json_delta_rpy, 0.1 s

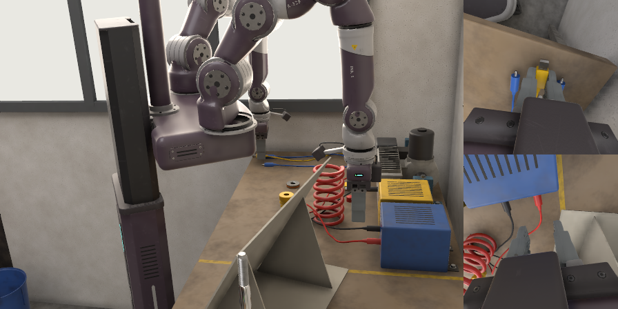R 302 -350 902, 0 0 -100, -50 -87 0, 38. L 306 319 809, -1 0 -100, 40 92 -1, 16. Base. Camera -233 -1297 1450, 24 91 -35, 96 -28 -7

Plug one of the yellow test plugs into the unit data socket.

{"right": {"position": {"x": -0.1, "y": -0.2, "z": 0.5}}, "left": {"position": {"x": 0.2, "y": -0.1, "z": -4.6}, "grip": 0.00}}
